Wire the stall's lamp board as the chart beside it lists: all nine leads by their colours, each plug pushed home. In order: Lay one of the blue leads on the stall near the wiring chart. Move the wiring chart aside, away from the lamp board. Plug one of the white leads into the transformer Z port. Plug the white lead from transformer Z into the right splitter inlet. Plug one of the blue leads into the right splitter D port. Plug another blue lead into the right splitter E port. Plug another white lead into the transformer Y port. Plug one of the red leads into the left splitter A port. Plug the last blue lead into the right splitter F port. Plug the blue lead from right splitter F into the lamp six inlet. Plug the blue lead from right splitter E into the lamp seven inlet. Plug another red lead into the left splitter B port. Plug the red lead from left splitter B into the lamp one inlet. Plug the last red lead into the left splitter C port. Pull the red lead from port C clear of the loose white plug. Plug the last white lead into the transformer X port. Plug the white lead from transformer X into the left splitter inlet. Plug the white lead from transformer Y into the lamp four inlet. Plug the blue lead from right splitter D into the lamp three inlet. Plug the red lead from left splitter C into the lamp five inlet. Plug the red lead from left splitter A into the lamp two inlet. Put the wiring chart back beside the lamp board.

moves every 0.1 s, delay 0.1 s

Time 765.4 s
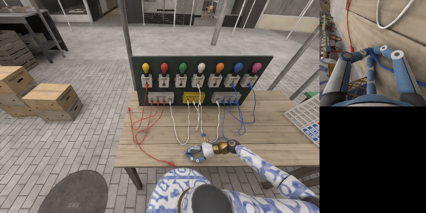C546 R548690332418556510556583494016t500485647i515502646m483502646e622624255 E500546

Rt500500499i498506501m506504501
Rt500505498i496504499m504505500
Rt500509497i492503497m507503498
Ri492502498
R499502500t500507497m506503498e499506499
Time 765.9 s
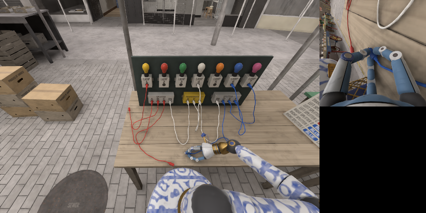C546 R548690332418556510556583494012t500486647i514501646m486502646e622624255 E500546

R499496500e500501496
R499487500m506502498
R500474500i493499497
R500463500t500502499m507498497
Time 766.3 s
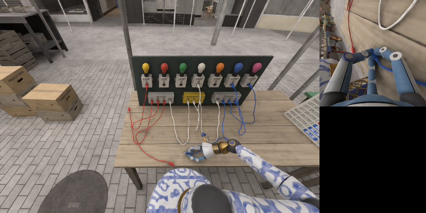C546 R548685332418556510556583494010t500490645i513505647m485505646e622621254 E500546

R500459500e501478492
R500459500
R500459500t500501500
R500462500i493498496e499483493
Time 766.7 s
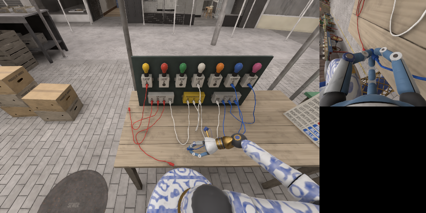C546 R548670332418557510556582494010t500490645i513505647m485505646e622611251 E500546

R500475500
hold
hold
hold
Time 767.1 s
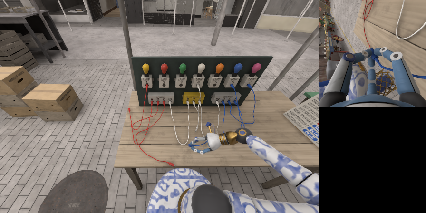C546 R548663332418556510556583494010t500490646i513505646m485505646e622609250 E500546

R502521500
R505542500e502525504
R506553501
R506551500
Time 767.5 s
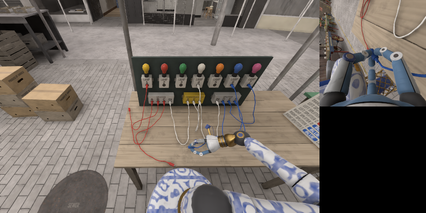C546 R549674332417555509555583494010t500490646i513504646m485505646e622618252 E500546

R503539500e500520503
R501525500
R500514500
R500509500i494498498m506498498
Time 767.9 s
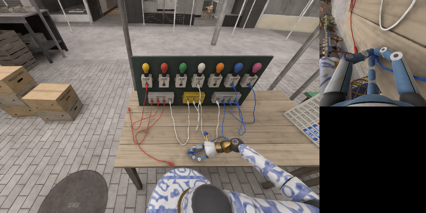C546 R550687332417556509555583494010t500490646i513504646m485505646e622624253 E500546

R500505500t500501500i498499499m502499499
Rt500499500i501500500m499500500
Rt500498500i501501500m499501500
Rt500498500i501501500m498501500
